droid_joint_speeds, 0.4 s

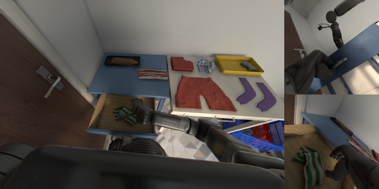R joints 36 14 -79 112 -1 -78 67, 344 92 783, 8 15 -99, 93 35 13, 48, tips 15 15 124, 21 79 125, 4 79 125, -13 79 122, -27 81 110. L joints -33 25 -50 82 -132 -82 140, 150 152 690, 89 1 -45, -45 0 -89, 0, tips 15 -41 124, 20 -52 125, 4 -50 125, -12 -52 123, -28 -53 108. Torso joints 296. Base. Head 5 55. Camera 80 7 1373, 54 5 -84, 9 -100 0

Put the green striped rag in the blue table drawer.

[0.12, 0.09, -0.17, -0.06, 0.22, 0.26, -0.30, 0.45, 0.000, 0.000, 0.000, 0.000, 0.000, 0.000, 0.000, 0.000, 0.000, 0.000, 0.000, 0.000, 0.000, 0.000, 0.000, 0.00, 0.00, 0.00, -0.01, 0.00, 0.00, 0.00, 1.00, 0.002, -0.002, 0.000, 0.000, 0.000, 0.000, 0.000, 0.000, 0.000, 0.000, 0.000, 0.000, 0.004, 0.003, 0.000, 0.001, 0.000, 0.000, 0.000, 0.00, 0.00]
